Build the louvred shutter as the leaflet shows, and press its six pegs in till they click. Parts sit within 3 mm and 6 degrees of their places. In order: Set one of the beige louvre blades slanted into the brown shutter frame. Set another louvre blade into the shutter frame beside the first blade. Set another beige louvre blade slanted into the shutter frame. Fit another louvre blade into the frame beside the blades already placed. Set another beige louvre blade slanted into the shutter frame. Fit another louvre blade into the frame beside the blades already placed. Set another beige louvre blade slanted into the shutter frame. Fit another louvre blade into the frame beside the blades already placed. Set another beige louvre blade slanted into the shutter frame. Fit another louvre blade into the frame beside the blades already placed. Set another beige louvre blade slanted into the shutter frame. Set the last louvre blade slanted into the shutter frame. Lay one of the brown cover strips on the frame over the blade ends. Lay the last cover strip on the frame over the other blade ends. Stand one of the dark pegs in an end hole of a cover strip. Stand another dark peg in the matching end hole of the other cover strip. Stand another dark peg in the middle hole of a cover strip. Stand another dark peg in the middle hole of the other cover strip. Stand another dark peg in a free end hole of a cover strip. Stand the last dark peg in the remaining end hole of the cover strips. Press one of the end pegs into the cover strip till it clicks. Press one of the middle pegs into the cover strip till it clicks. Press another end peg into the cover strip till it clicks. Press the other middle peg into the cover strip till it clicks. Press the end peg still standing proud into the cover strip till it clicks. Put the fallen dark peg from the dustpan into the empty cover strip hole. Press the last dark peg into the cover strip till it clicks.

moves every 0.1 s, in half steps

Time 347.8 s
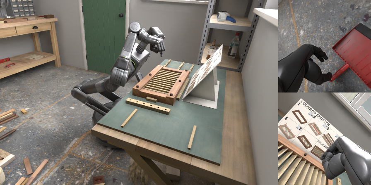C528 R536581530540591487586458471000t521544580i517548625m506543574r490540566l478539559e474606492 L529784715491592463479462410040t515480624i523426626m506425625r490460566l479461560e488670741

R493500491 B490455500
B490455500
B492464501
B496480501
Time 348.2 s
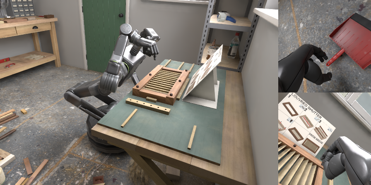C528 R525582512540591488586458471000t521544580i517548625m506543574r490540566l478539559e464606476 L518784698491593464479463410040t515480624i523426626m506425625r490460566l479461560e478670724

hold
hold
hold
hold
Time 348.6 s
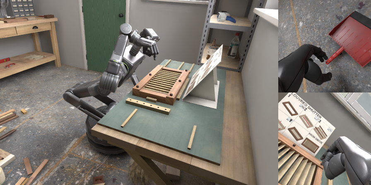C528 R525581511540591487586458471000t521544580i517548625m506543574r490540566l478539559e464606475 L517784696491593463479462410040t515480624i523426625m506425625r490460566l479461560e477670723

R496500494500500500500
hold
hold
hold
Lt500501500i500498500
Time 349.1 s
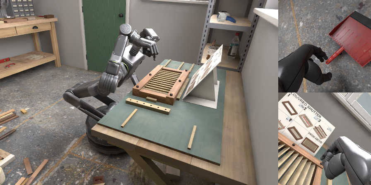C528 R524582510540591487586458471000t521544580i517548625m506543574r490540566l478539559e464606475 L517784696491593464479462410040t515480624i523426626m506425625r490460566l479461560e477670723

Lt500508501i500491501m500495501r500501505l500500501
Lt500519502i499480502m499485502r499499525l501503513
Lt500526500i498477500m499475501r497473550l499491538
Lt500523497i498480497m498475499r497439548l494459546
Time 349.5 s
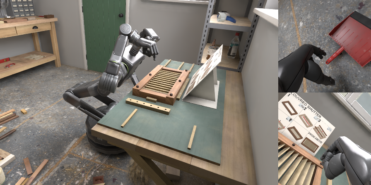C528 R524582510540591487586458471000t521544580i517548625m506543574r490540566l478539559e464606475 L517784696491593464479462410084t515503626i522403627m505405627r489449608l479460588e477670723

Li498488497m499483498r499440527l491438528
Lr500465506l494449506
Lr500485498l499473495
Lr500492499l501491496
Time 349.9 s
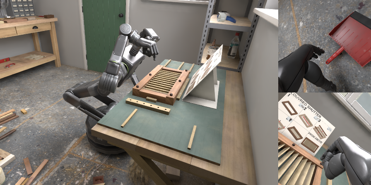C528 R524582510540591487586458471000t521544580i517548625m506543574r490540566l478539559e464606475 L517784696491593464479462410096t515512623i521396625m504394625r487397622l472400605e477670723

Ll501495497
hold
L502502501t500489502i500505501m500505500r500505500l500505503
L506508502503498499500t500483502i500511501m500511500r500511500l500511505
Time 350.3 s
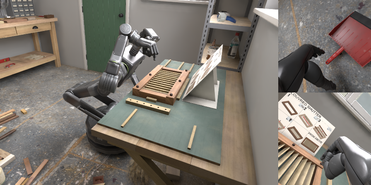C528 R524582510540591487586458471000t521544580i517548625m506543574r490540566l478539559e464606475 L517785696491593464479463410093t515506624i521400626m504396625r488397622l473403606e477670723

L508514503504498499500t500484501i500510500m500512500r500511500l500511505
L507518505506496500500t500488500i500506499m500512500r500511500l500511502
L507518505504496499500t500489500i500507499m500512500r500511500l500512501
L507518505505496498500t500486500i500511500m500512500r500511500l500511500
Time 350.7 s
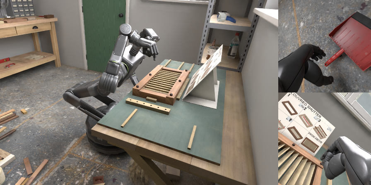C528 R524582510540591487586458471000t521544580i517548625m506543574r490540566l478539559e464606475 L519788697492594467481466408062t515489625i520411626m504413625r488412622l473419610e478674720

L507518505505498498500t500488500i501511500m500512500r500511500l499508500
L509518505504498499500t500496500i501511500m500512500r500512500l500503500
L509516505504496499500t500498500i500510500m500505500r500510500l500502500
L509516505507496498500t500498500i500505500m500505500r500505500
